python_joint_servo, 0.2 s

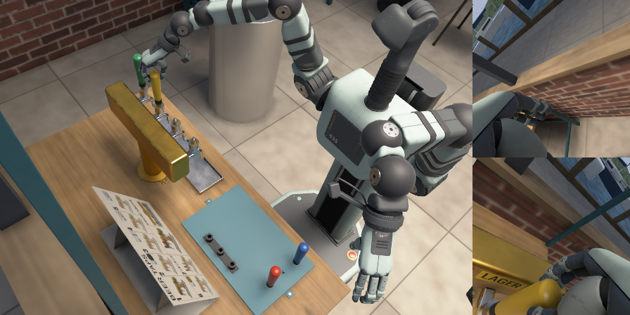R joints 162 13 -44 95 -16 -27 -6, 475 -512 376, -1 1 -100, 90 -43 -1, 24, tips 12 21 104, 20 58 105, 4 57 105, -9 34 49. L joints 165 4 17 71 74 -47 -13, 498 301 542, 1 0 -100, -66 -75 -1, 81, tips 13 10 103, 18 -89 104, 3 -89 105, -11 -90 102. Torso joints 691. Base. Camera 862 337 1237, -39 -43 -81, -80 60 7
right.servo_j([2.828, 0.224, -0.763, 1.650, -0.288, -0.480, -0.100])
right.gripper.move(0.024)
right.move_thumb(0.012, 0.021, 0.104)
right.move_index(0.020, 0.058, 0.105)
right.move_middle(0.004, 0.057, 0.105)
right.move_ring(-0.009, 0.034, 0.049)
left.servo_j([2.888, 0.078, 0.297, 1.236, 1.288, -0.823, -0.232])
left.gripper.move(0.081)
left.move_thumb(0.013, 0.010, 0.103)
left.move_index(0.018, -0.089, 0.104)
left.move_middle(0.003, -0.089, 0.105)
left.move_ring(-0.011, -0.090, 0.102)
torso.move(0.691)
base.move(0.000, 0.000, 0.000)

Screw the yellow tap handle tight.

right.servo_j([2.747, 0.068, -0.697, 1.679, -0.004, -0.500, 0.338])
right.gripper.move(0.009)
right.move_thumb(0.015, 0.046, 0.095)
right.move_index(0.018, 0.045, 0.101)
right.move_middle(0.004, 0.045, 0.100)
right.move_ring(-0.009, 0.035, 0.048)
left.servo_j([2.889, 0.079, 0.297, 1.238, 1.288, -0.822, -0.231])
